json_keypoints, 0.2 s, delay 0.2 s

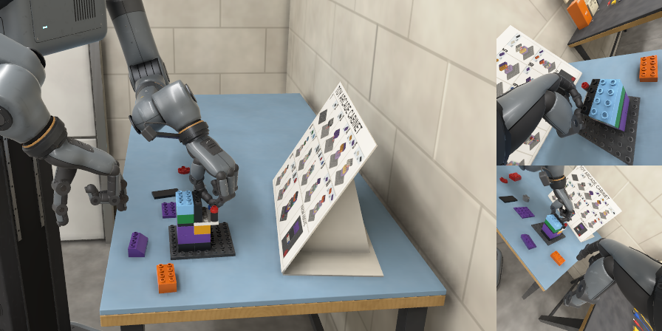R 418 -328 193, 0 0 -100, 64 76 0, 52, tips 17 0 124, 28 93 125, 6 44 75, -13 40 67. L 473 -29 80, 0 1 -100, -98 18 0, 0, tips 17 -35 108, 24 -51 109, 6 -44 75, -13 -40 67. Base. Camera 954 -977 617, -36 85 -39, 92 40 2
{"right": {"points": [417.3, -328.5, 312.7, 394.4, -356.0, 192.6, 441.0, -300.8, 192.8], "thumb": [16.6, -0.5, 123.5], "index": [27.8, 92.8, 124.9], "middle": [5.6, 43.8, 74.8], "ring": [-13.1, 40.3, 66.6]}, "left": {"points": [472.8, -29.5, 199.9, 463.2, -26.7, 79.9, 482.9, -30.3, 79.9], "thumb": [17.1, -35.3, 107.5], "index": [24.3, -51.0, 108.6], "middle": [5.6, -44.1, 74.6], "ring": [-13.1, -40.0, 66.6]}, "base": [0.0, 0.0, 0.000]}

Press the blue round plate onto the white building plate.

{"right": {"points": [417.3, -328.5, 312.5, 394.2, -356.2, 192.4, 441.1, -300.5, 192.6], "thumb": [16.8, -1.2, 123.7], "index": [27.9, 92.9, 124.8], "middle": [5.6, 43.7, 74.4], "ring": [-13.2, 40.3, 66.7]}, "left": {"points": [472.2, -28.9, 193.4, 463.0, -26.3, 73.4, 482.7, -29.8, 73.5], "thumb": [18.1, -38.3, 105.5], "index": [24.3, -48.0, 106.6], "middle": [5.6, -44.1, 72.6], "ring": [-13.1, -40.0, 64.6]}}
